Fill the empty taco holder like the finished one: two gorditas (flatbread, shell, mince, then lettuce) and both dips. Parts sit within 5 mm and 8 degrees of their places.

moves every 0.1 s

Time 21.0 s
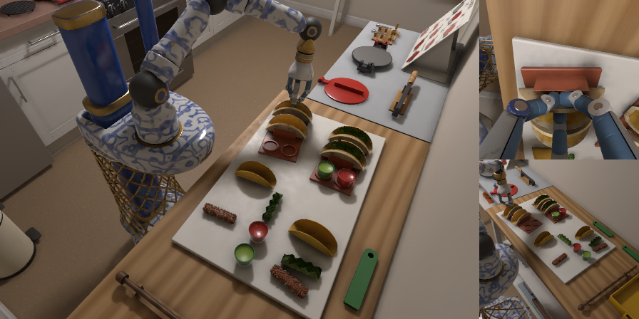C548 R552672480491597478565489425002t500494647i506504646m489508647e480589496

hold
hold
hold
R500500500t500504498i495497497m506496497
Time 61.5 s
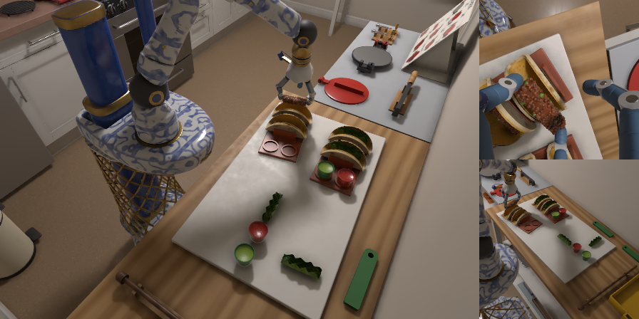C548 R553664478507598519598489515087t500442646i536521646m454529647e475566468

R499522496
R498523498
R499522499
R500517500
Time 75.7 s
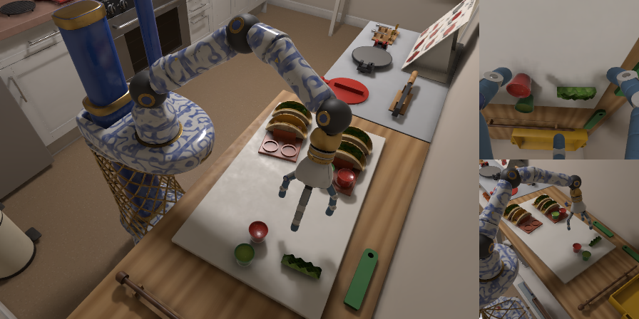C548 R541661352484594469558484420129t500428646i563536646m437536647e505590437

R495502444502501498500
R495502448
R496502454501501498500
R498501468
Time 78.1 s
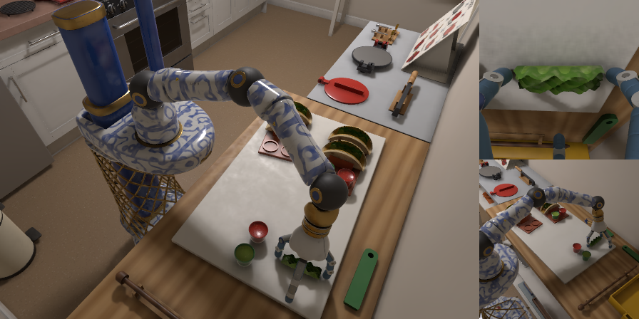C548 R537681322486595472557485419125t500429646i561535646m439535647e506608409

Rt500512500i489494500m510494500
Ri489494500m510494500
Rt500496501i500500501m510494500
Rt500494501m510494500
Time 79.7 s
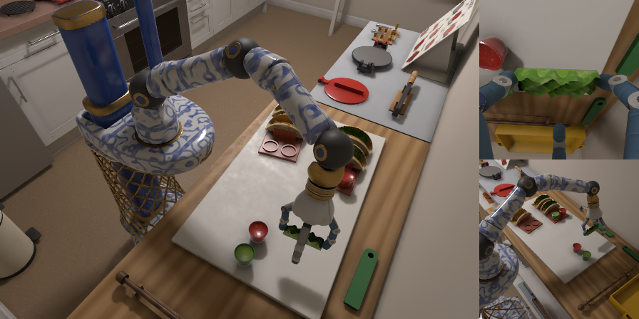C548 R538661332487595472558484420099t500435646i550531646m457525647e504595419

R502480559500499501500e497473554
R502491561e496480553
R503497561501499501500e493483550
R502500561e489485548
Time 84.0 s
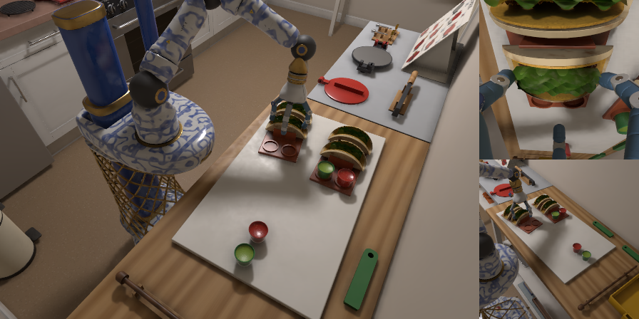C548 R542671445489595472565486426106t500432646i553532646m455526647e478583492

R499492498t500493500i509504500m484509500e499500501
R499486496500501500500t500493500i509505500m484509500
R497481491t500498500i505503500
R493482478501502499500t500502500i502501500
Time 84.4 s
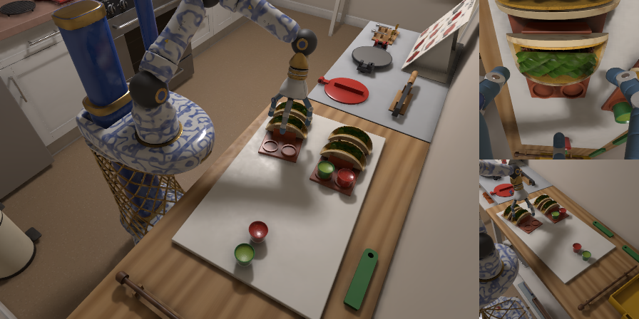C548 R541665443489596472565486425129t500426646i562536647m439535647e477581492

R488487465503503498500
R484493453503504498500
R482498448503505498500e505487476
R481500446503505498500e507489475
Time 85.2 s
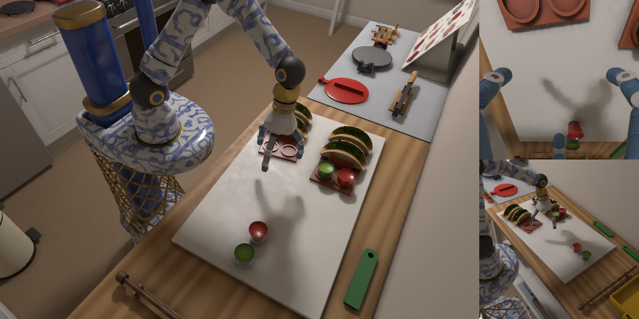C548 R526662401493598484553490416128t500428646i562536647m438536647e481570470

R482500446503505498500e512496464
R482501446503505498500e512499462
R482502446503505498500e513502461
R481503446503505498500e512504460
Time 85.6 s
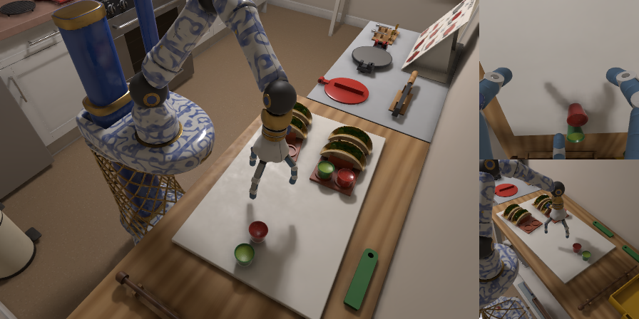C548 R519663379495599489547493412128t500428646i562536647m438536647e486570454

R481503446503505497500e512506457
R481503445503505498500e511509455
R481503446503505498500e510512454
R482503446503505498500e507514452
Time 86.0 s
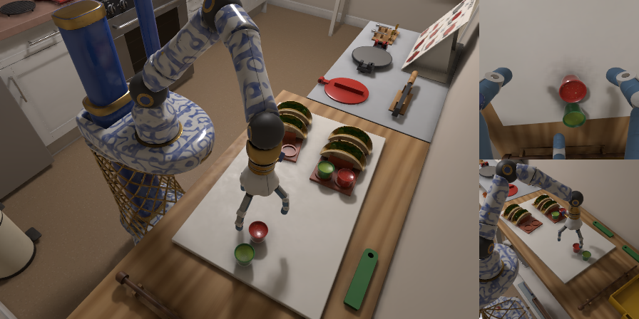C548 R511665356497600495540497408128t500428646i562536647m438536647e491574435

R482503446503505498500e504516451
R483503450503505498500e502517453
R484503457503504498500e499516459
R489501471e498511472
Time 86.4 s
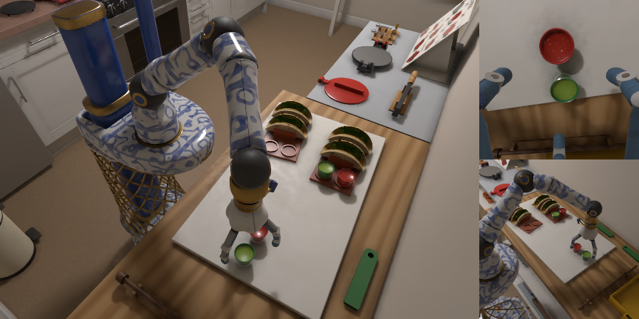C548 R505666336499600500534501406128t500428646i562536647m438536647e492581415

R494500485500501499500e498506486
R498500495
hold
hold
hold
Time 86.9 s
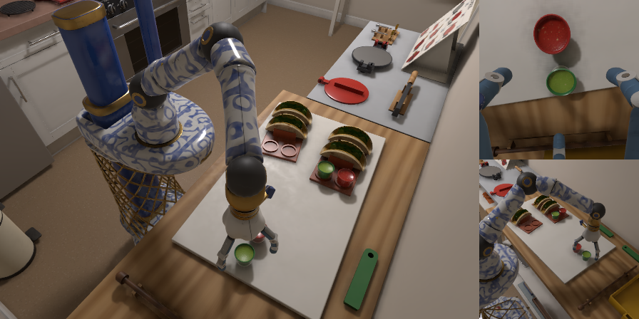C548 R504666334500600500534500406128t500428646i562536647m438536647e491582411

R502505500t500504500i497498500m502499499
R503512500501500500500t500510500i493495500m507496499
R503520500t500513500i490494500m510494500
R502525500500500499500i489494500m511494500
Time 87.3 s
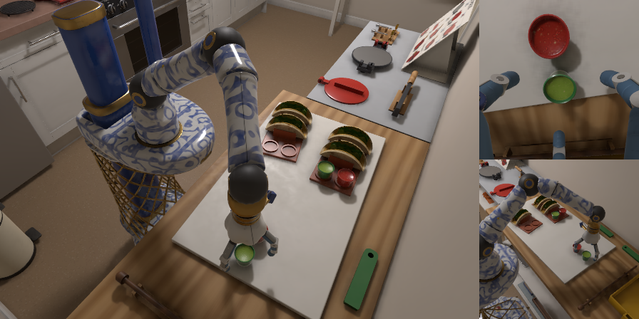C548 R505672334500600501534501406108t500439646i554531646m446531646e493584410

R501524501t500505500i489494500m511493500
R501519501t500503500i489494500m511494500
R500513500t500505500i489494500m511494500
R500508500t500507500i490494500m510494500
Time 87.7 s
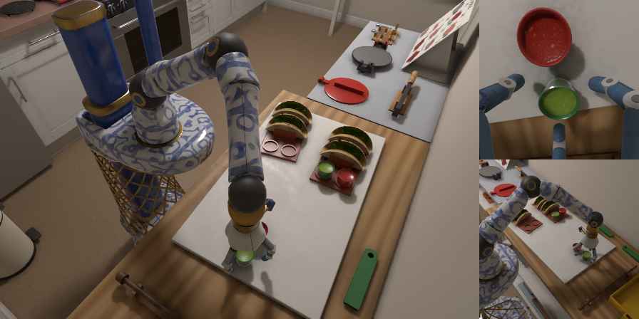C548 R505679334500600500534500406084t500445646i541524646m459524646e494587409

Rt500508500i496497500m504497500
Rt500509500i496497500m504498500
Rt500510500
Ri488494498m511494498
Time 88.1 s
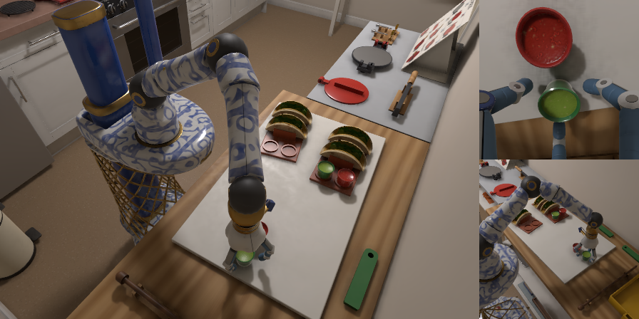C548 R505680334500600500534500406069t500456646i536521646m464521646e494587409

Rt500501500i498499500m501499500
Rt500504500i499499500m501499500
Rt500509500i497498501m503498501
Rt500512500i491495500m510495500
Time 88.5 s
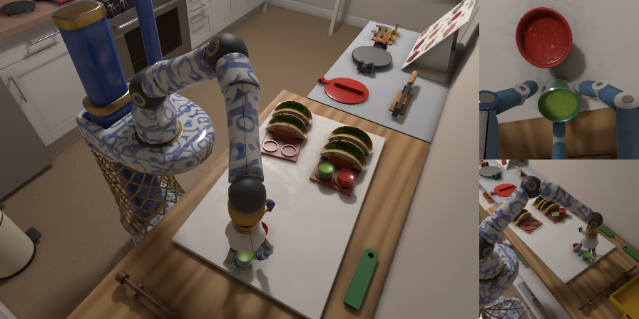C548 R505680334500600500534500406056t500463646i531518646m469518646e494587409

Rt500512500i490494500m510494500
Rt500505499i495498499m504498499
Rt500504499i494497498m506497498
hold
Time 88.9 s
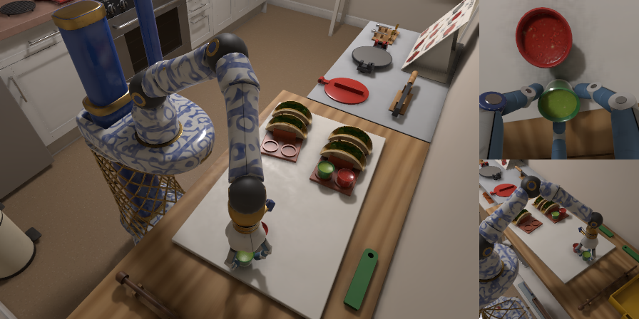C548 R505680334500600500534500406045t500469646i526515646m473515646e494587409

R500496500
R500490500
R501478503e498492507
R502467508e496486513
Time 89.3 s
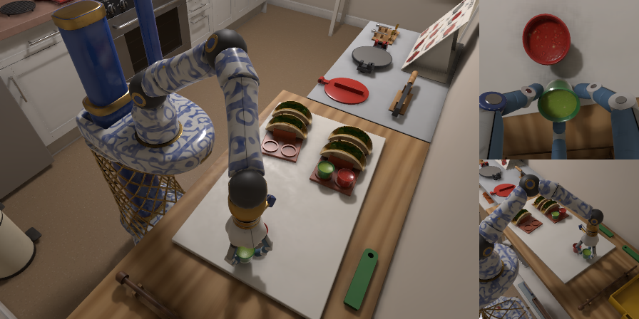C548 R506674335500600500534500406045t500469646i526515646m474515646e493585410

R505460520e494479523
R507461533
R510472546
R512484552
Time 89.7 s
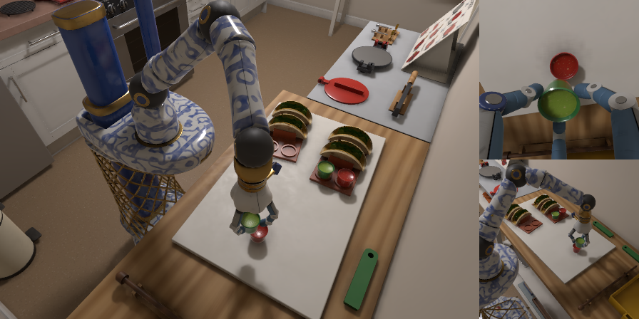C548 R509660350501600500534499406045t500469646i526515646m474515646e490575423

R513494554e492483543
R512498554
R513500556501500501500
R513499555
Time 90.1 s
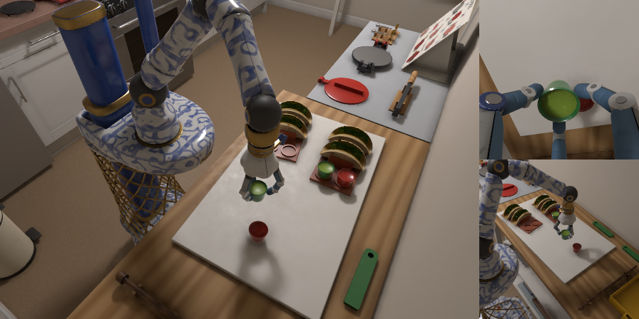C548 R514659373500600500533500406045t500469646i526515646m474515646e485568440

R513500554e486490536
R512501553e486493534
R512503554e485494532
R513503555e484495530
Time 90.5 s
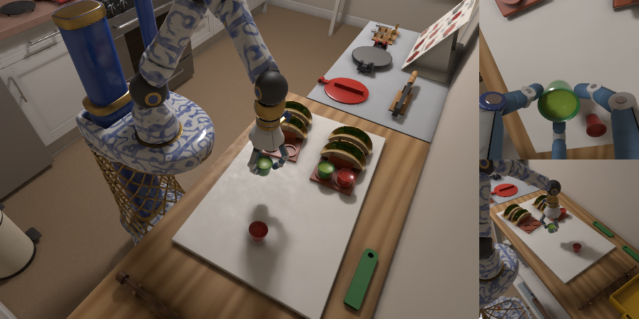C548 R519660395500600500533500406045t500469646i526515646m474515646e479565455

R513503555e484496529
R513503554e485498527
R512503553e486500526
R512503553
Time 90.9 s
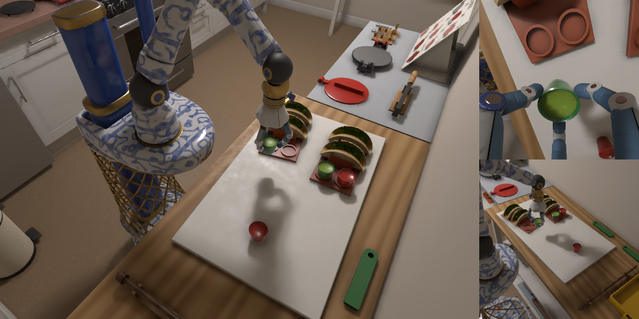C548 R525662418500600500533500406045t500469646i526515646m474515646e473564467

R511503549
R510503542
R507502529
R504500516
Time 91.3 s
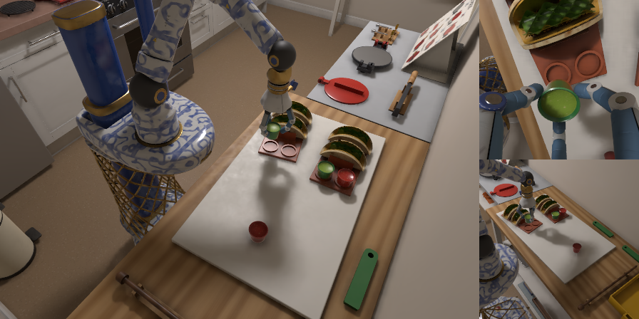C548 R528663433500600500533500406045t500469646i526515646m474515646e469565474

hold
R500500501
hold
R500499500500499500500
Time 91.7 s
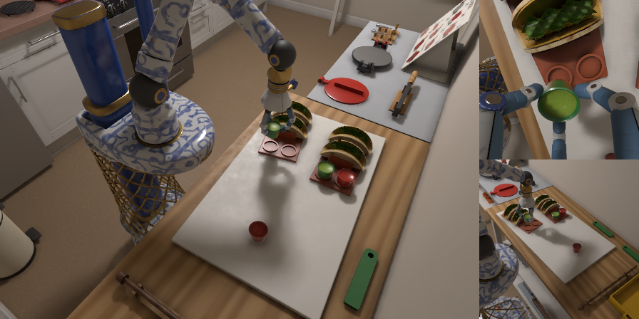C548 R528663434500600501533501406045t500469646i526515646m474515646e468565475

hold
R500500500
R500505500
R499510499
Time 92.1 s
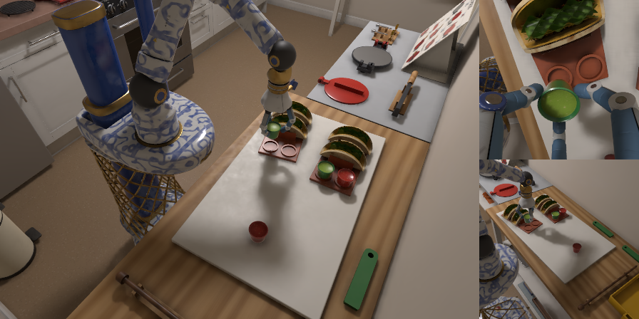C548 R528664434500600501534501406045t500469646i526515646m474515646e469565475

R499516499
R499520499
R499521500e511509505
R499519500e510509505
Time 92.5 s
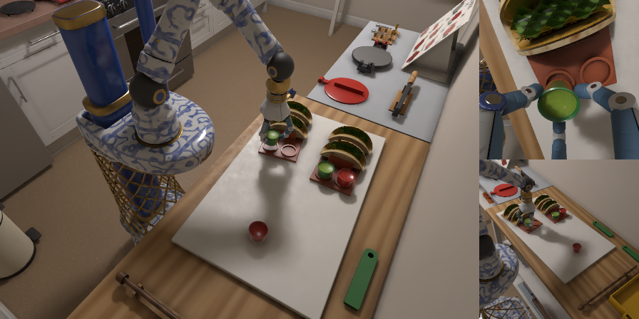C548 R528672433500600501534501406045t500469646i526515646m474515646e473568476

R500515500e508506503
R500511500e506504501
R500507500e504502500
R500504500e502501500
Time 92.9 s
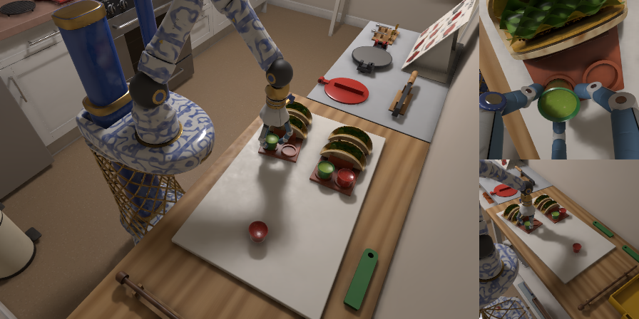C548 R528677434500600501534501406045t500469646i526515646m474515646e476570477

Re501500500
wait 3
R500500500t500502499i497499499m503499499
R500501500t500499500i499500500m501500500
R500500500i501500500m499500500
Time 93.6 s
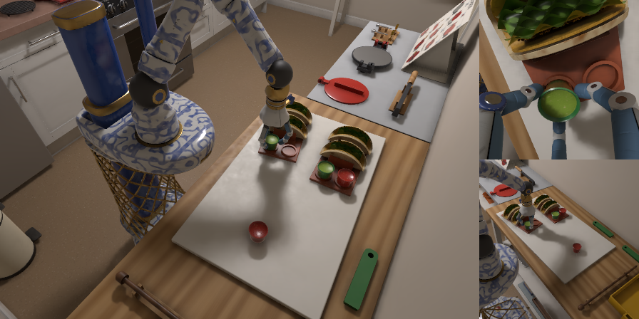C548 R528677434500600501534501406046t500469646i527515646m473516646e476570477

Rt500498500i502501500m498501500
R500498500t500498500i502501500m498501500
R500497500t500497500i502502500m498502500
R499494500t500493500i507504500m493504500
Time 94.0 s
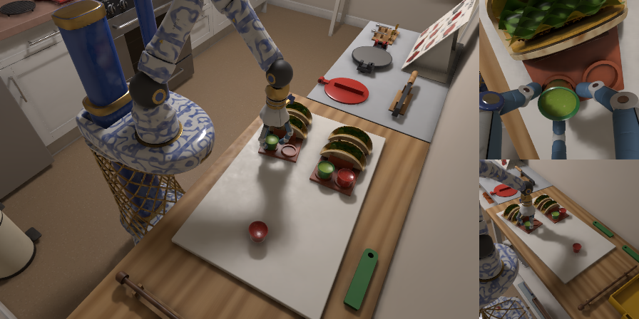C548 R528677434500600501534501406050t500466646i529516647m471516646e476570476

R499489499t500493500
R499477496i505503500
R499468490
R496470475
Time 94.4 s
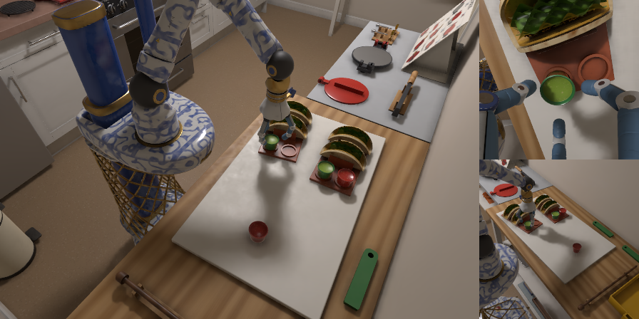C548 R528668432500600501534501406065t500459646i535520647m465520647e471566475

R494478461
R492488450
R491496444499500501500e517502477
R490499442e520505476
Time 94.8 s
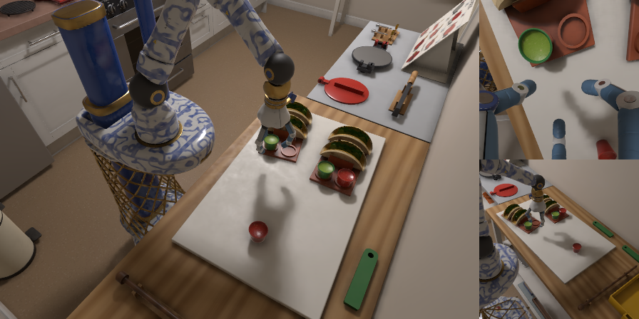C548 R525662413500600501534501406066t500459646i535520647m465520647e474564465

R490500442e521506473
R490501442e520506470
R490502444e520508468
R490503444e520510466
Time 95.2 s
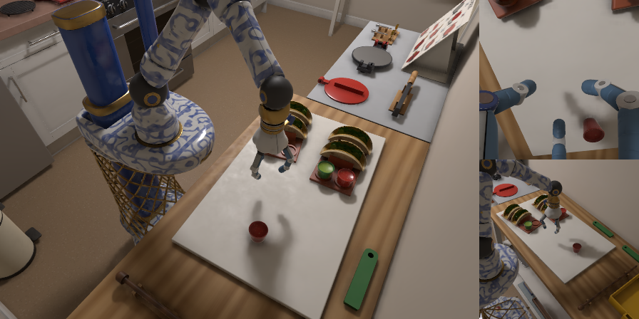C548 R521662389499600500534501406066t500459646i535520647m465520647e483567452

R490504443e519513464
R490504443e518515462
R490504443
R491504447
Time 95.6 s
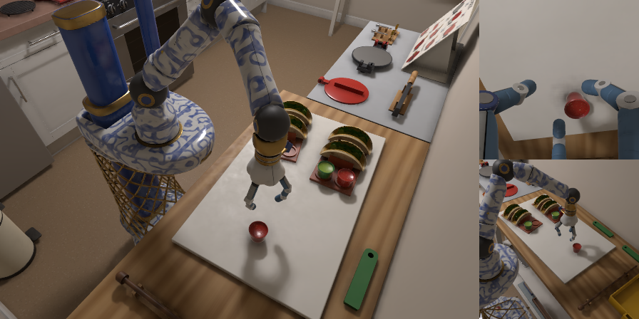C548 R517664368499600500534501406066t500459646i535520647m465520647e491573436

R492504454
R495502468
R497501483
R499500494
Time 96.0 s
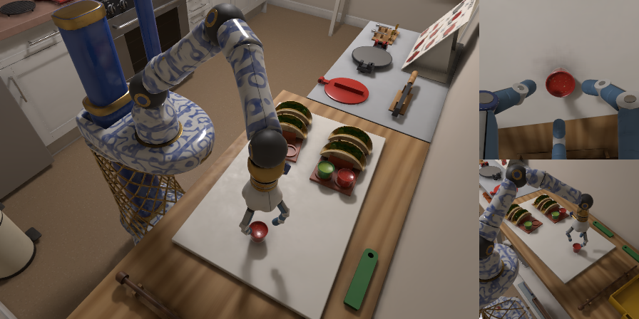C548 R514665350499600500534501406066t500459646i535520647m465520647e493578425

hold
hold
R500500501
hold
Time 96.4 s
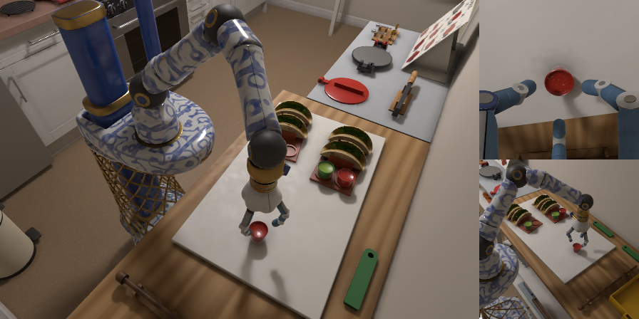C548 R514665350499600500534500406066t500459646i535520647m465520647e493578424

hold
R500506500
R500513501500501500500
R500521501
